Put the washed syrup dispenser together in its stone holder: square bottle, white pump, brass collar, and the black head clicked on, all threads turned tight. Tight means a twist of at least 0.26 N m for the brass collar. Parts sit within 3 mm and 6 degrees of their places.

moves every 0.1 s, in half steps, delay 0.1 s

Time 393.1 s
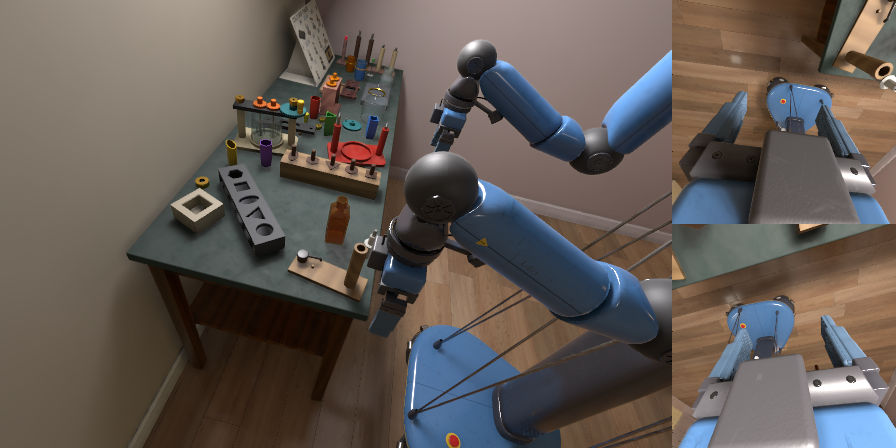C545 R580608429500600500525500597094e651575401 L536608319500600500525500597094e610572298

hold
R500504500 L500504500
R500516500e500516500 L500516500e500516500
R500530500e500534500 L500530500e500534500
R500544500e500542500 L500544500e500544500
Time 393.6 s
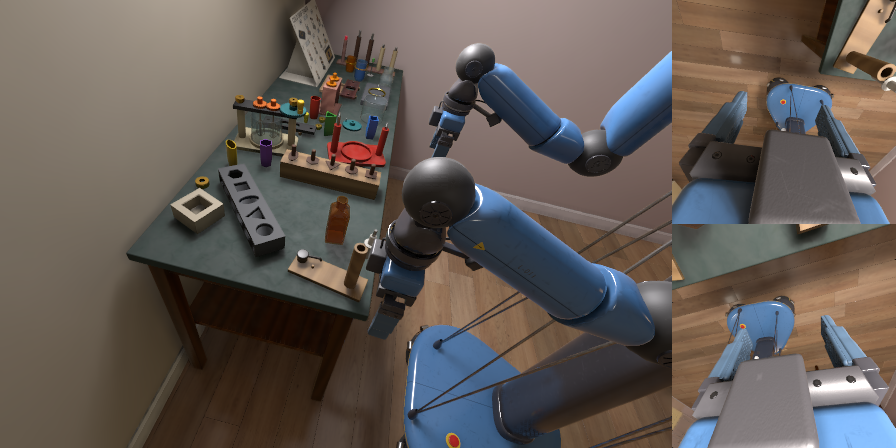C545 R580612429500600500525500597094e651578401 L536612319500600500525500597094e610575298

R500552500e503542499 L500552500e503542499
R500548500e503540499 L500548500e503542499
R500540500e500540500 L500542500e500540500
R500536500e500540500 L500538500e500540500
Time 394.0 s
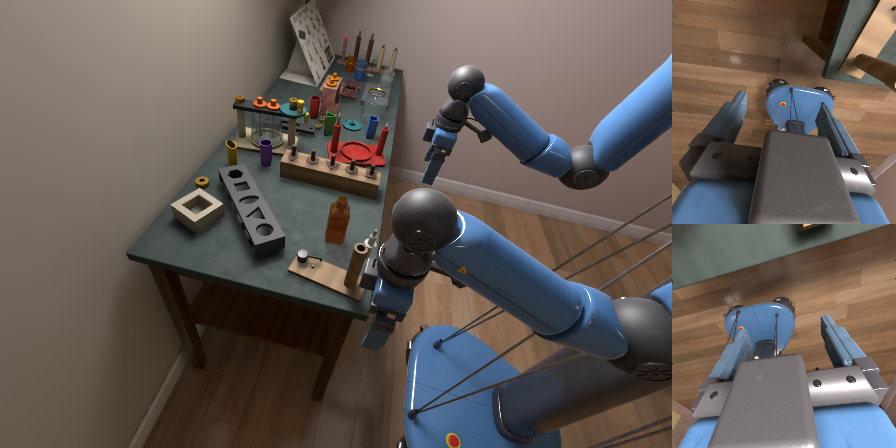C545 R580622429500600500525500597094e651585400 L536622319500600500525500597094e610582298

R501538498e500540500 L502536501e500540500
R500538500e500540500 L500538500e500540500
R500538500e500540500 L500538500e500540500
R500532500e497540501 L500532500e498540499
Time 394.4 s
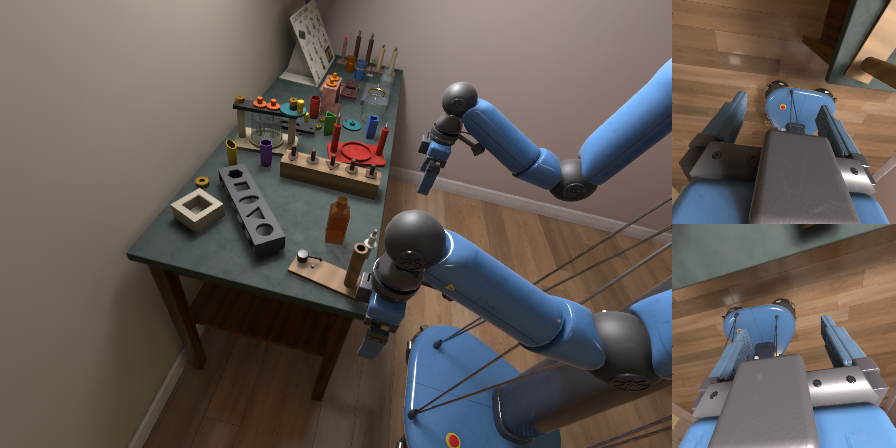C545 R580630429500600500525500597094e651594400 L536630319500600500525500597094e610591298

R500520500e497534501 L500520500e497534501
hold
hold
hold
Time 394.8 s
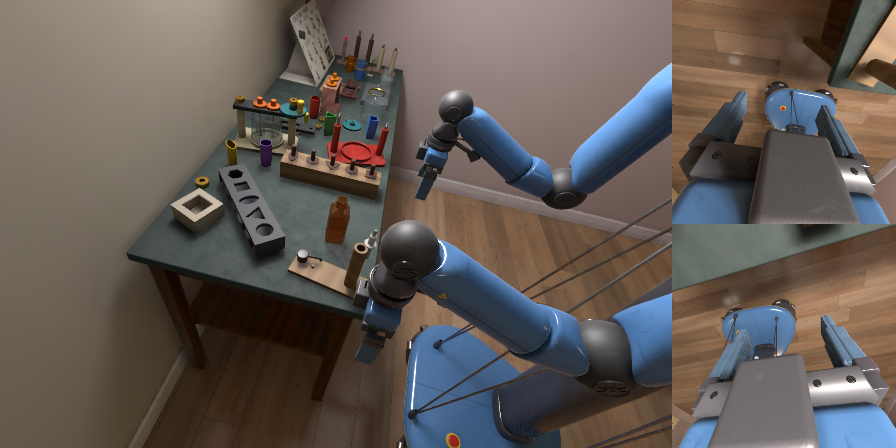C545 R580634429500600500525500597094e650601401 L536634319500600500525500597094e610597298

hold
hold
R488500493500498500500 L495508490500500504500
R471500487501496503500 L489516479503500510500
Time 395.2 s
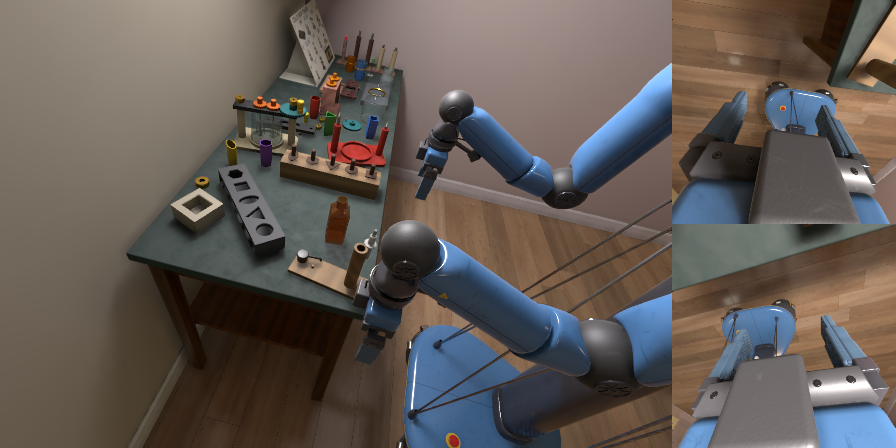C545 R579634428500600500524500597094e650600401 L535634318499600500525500597094e610598298

R451498477500494504500 L482524463504500517500
R435496468500492506500 L474532451505500521500
R416494461501490509500 L472536446506500524500
R403496456501488509500 L473534449507500522500
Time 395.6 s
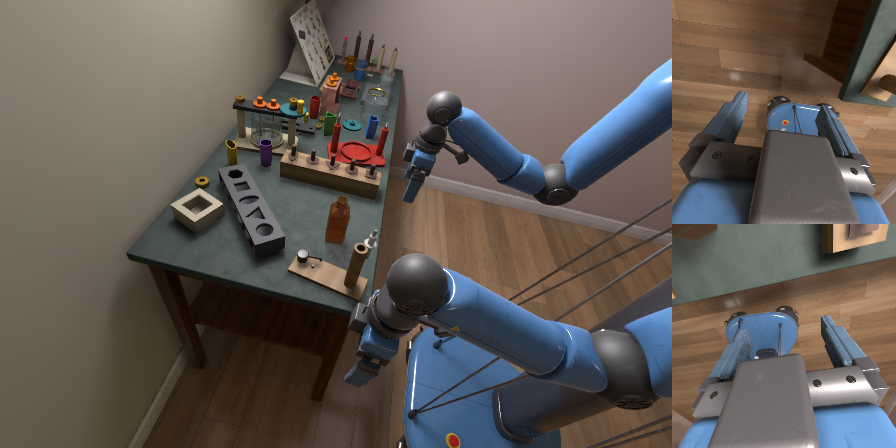C545 R565633422495600501518500598094e641599402 L530641308484599504525500597094e617599294

R400496455501488509500 L480524462504500517500
R400494455501488509500 L488516476502500511500
R400492455500488511500 L494508489
R403490456500488511500
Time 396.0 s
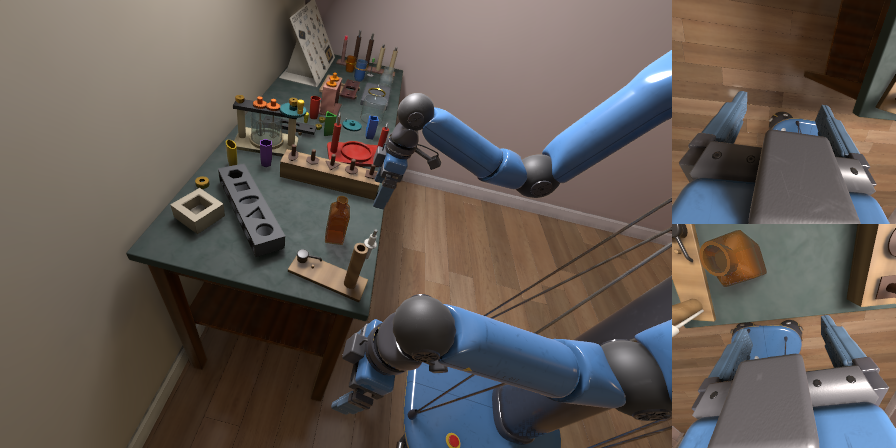C545 R543632412489599501509500600094e626594401 L527645302476597507525500597094e620600293

R414490462501490509500 L500498500499500502500
R427490467501492509500
R449490476500494506500
R469492486500496504500
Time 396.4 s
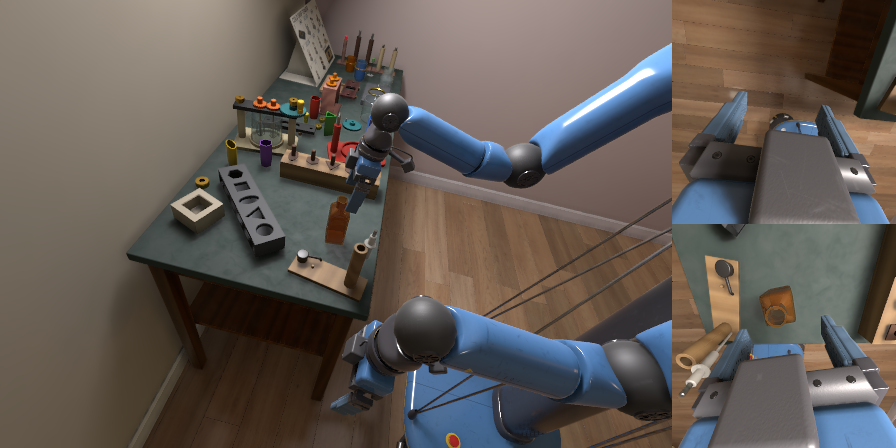C545 R528631405484599500503500600094e616589399 L527645302475597506525500597094e620600293

R485496494
hold
hold
hold
hold
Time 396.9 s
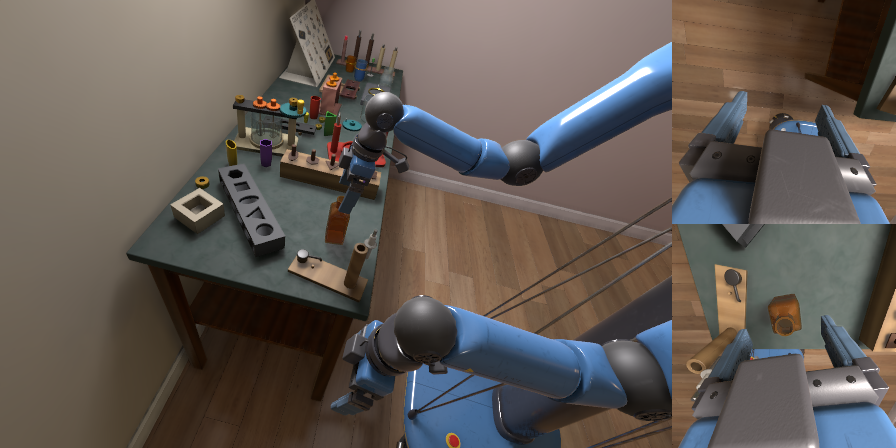C545 R525630404483598500502500600094e613587399 L527645302475597506525500597094e620600292

R497514501500502500488
R497530501500504500500
R497546501500504500500
R496556500
